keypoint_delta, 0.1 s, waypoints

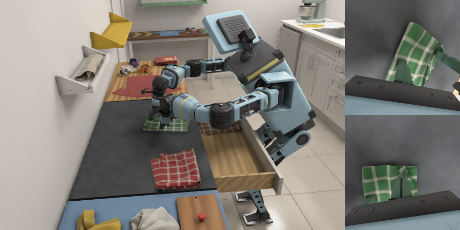R -145 763 1455, -27 96 1, -7 -3 100, 2. L -94 781 1352, -24 90 35, -6 -38 92, 0. Base. Camera 1600, -2 46 89, 100 4 0

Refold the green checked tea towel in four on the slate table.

R488499536504493455504501445 L500503502500500502500503493 B500501500
